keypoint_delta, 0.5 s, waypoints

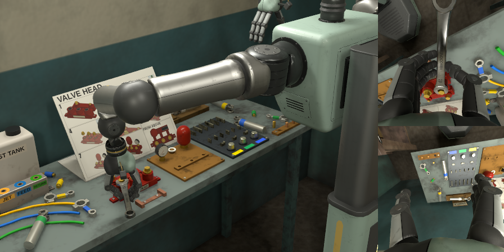R 286 477 1759, 0 100 0, -77 0 -64, 126, tips 0 -75 145, 23 74 147, 0 74 147, -23 74 147. L -213 811 1223, 8 100 1, -98 8 -19, 13, tips 0 16 144, 23 -15 146, 0 -15 147, -23 -14 147. Base. Camera 873, -1 43 90, 100 3 0

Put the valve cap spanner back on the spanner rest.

R500500500 L475500499512499503488501487t500482492i500513495m500512495r500511495 B500500500
